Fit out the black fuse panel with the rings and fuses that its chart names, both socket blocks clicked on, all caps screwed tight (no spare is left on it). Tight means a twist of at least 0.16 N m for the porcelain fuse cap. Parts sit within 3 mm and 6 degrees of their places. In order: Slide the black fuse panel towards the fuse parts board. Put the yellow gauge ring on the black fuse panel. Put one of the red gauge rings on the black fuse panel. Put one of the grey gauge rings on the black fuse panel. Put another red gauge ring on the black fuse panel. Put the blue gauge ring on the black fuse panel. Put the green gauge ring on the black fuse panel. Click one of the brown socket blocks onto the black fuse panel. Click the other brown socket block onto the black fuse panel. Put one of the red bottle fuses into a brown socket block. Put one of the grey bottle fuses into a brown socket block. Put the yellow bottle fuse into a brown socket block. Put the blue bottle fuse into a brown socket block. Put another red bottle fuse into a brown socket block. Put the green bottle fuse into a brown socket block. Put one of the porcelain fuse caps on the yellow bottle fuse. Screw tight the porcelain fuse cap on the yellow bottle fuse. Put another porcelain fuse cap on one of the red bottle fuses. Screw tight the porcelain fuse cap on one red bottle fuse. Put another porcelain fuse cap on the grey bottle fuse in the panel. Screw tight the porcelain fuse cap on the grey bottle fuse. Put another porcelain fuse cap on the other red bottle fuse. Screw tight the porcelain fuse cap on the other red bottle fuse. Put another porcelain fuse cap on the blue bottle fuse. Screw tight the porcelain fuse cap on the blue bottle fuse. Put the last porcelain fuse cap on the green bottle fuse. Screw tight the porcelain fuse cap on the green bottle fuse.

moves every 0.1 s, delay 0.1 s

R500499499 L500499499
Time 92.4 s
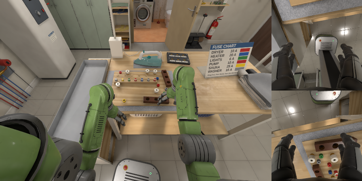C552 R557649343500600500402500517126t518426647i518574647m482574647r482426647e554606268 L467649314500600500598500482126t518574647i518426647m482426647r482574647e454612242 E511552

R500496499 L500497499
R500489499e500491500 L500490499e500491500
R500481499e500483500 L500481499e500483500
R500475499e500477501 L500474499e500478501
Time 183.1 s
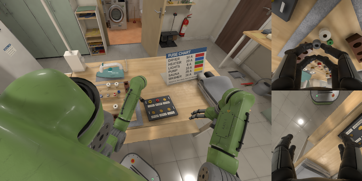C553 R601650307500600500419500559126t518426647i518574647m482574647r482426647e565607241 L492669358476595518440499420018t518516646i518482646m482494642r482506642e475639281 E537553

L556499510500498499500
L555500510500498499500
L555500510500498499500
L554501511501498499500
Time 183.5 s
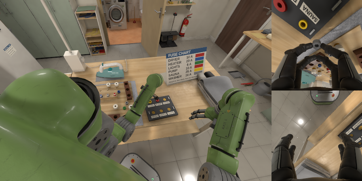C553 R601650307500600500419500559126t518426647i518574647m482574647r482426647e565607241 L515670362475595517442499418018t518516646i518482646m482494642r482506642e485636292 E537553

L554501511501498499500
L554503511
L554504511500499499500
L553508511500498499500
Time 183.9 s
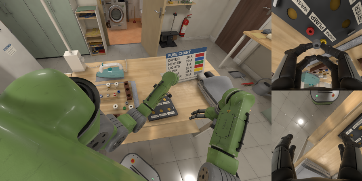C553 R601650307500600500419500559126t518426647i518574647m482574647r482426647e565607241 L537671367474595516445499417018t518516646i518482646m482494642r482506642e499631302 E537553

L550512510
L539517508501499498500
L525518505
L511512502
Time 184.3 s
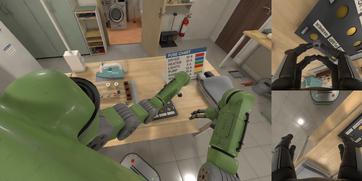C553 R601650307500600500419500559126t518426647i518574647m482574647r482426647e564607240 L555677371473595515447499415018t518516646i518482646m482494642r482506642e513622309 E537553

L503504500500500498500
hold
L498499500
hold
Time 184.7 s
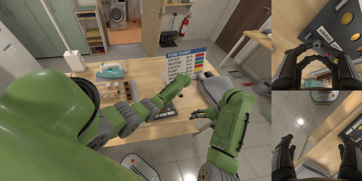C553 R601650306500600500419500559126t518426647i518574647m482574647r482426647e565607241 L557679371474595515447499415018t518516646i518482646m482494642r482506642e515620310 E537553

hold
L499499500
hold
L498498500
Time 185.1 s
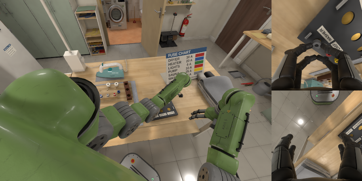C553 R601650307500600500419500559126t518426647i518574647m482574647r482426647e565607241 L557679372475596515447500415018t518516646i518482646m482494642r482506642e515620310 E537553

hold
hold
hold
L499501499
L498502499
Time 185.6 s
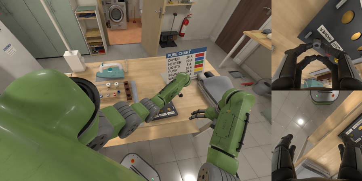C553 R601650307500600500419500559126t518426647i518574647m482574647r482426647e565607241 L557679372475596515447500415018t518516646i518482646m482494642r482506642e515620311 E537553

L498502498
L498502499
L498502499
L499502499
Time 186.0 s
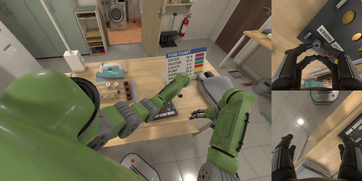C553 R601650307500600500419500559126t518426647i518574647m482574647r482426647e565607241 L557680372475596515447500415018t518516646i518482646m482494642r482506642e515620310 E537553

L499502499
L499502499
hold
hold
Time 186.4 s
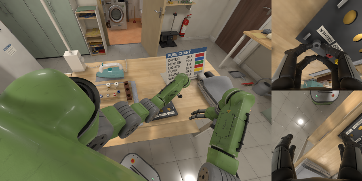C553 R601650307500600500419500559126t518426647i518574647m482574647r482426647e565607241 L556681372475596515447500415018t518516646i518482646m482494642r482506642e515620310 E537553

Lt500491497i500512497m500503499r500497499
L499501499t500497499i500504499m500501500r500499500
Lt500501500i500500499m500499500r500501500
L499500499t500502500i500499500m500499500r500501500
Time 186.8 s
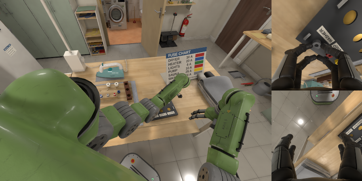C553 R601650307500600500419500559126t518426647i518574647m482574647r482426647e565607241 L557681372475596515447500415019t518516646i518482646m482493643r482507643e515620311 E537553

Lt500502500i500498500m500498500r500502500
Lt500503500i500497500m500497500r500503500
Lt500506500i500493500m500491501r500508501
L499498499t500514501i500485501m500483503r500517503
L497488499t500519501i500479501m500480503r500520503
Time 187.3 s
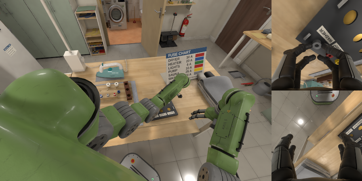C553 R601650307500600500419500559126t518426647i518574647m482574647r482426647e565607241 L557681372475596515447500415024t518520646i518480645m482489643r482511643e515620310 E537553

L493477500t500513500i500481500m500484502r500516502
L477472503501501500500t500503500i500495500r500510501
L460473505500502500500t500498500i500504500
L447478507500503501500t500497500m500497500
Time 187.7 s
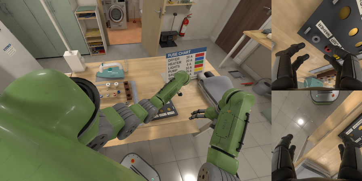C553 R601650307500600500419500559126t518426647i518574647m482574647r482426647e564607241 L555676372475596516447500415060t518537646i518460646m482470646r482529646e512622310 E537553

L443484508500503501500
L441491508500503501500r500501500
L441494509500503501500i500501500
L440496509499503501500
